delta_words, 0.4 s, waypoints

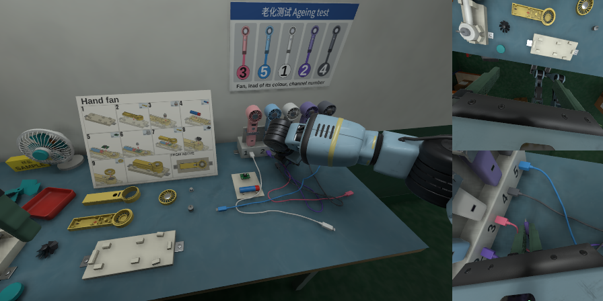R 248 418 477, 48 79 38, 63 -1 -77, 8. L -321 217 103, 0 100 0, 99 0 10, 110. Base. Camera 453, 0 61 79, 100 0 0

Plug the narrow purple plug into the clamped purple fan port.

R right 12 up 94 near 8 tipnear 15 ccw 13 tipright 15 close 8 L right 0 B500500500
